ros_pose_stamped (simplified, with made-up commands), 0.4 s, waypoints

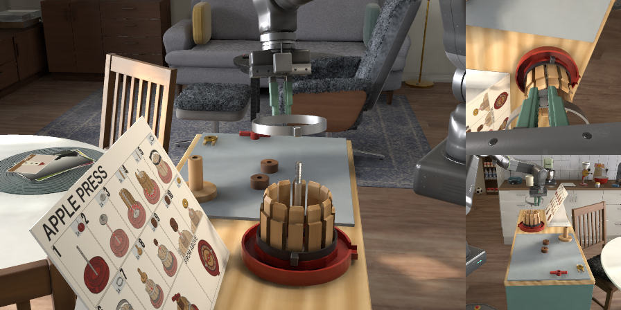R 304 517 232, -21 21 -96, -75 -67 1, 12. Base. Camera -258 1418 561, 56 -74 -36, -80 -60 -1
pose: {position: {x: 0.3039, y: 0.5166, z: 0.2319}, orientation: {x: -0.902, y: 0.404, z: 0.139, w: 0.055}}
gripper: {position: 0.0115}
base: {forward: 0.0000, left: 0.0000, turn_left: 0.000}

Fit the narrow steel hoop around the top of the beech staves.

pose: {position: {x: 0.2478, y: 0.5406, z: 0.2066}, orientation: {x: -0.860, y: 0.504, z: 0.071, w: 0.035}}
gripper: {position: 0.0000}
base: {forward: 0.0004, left: -0.0006, turn_left: 0.000}
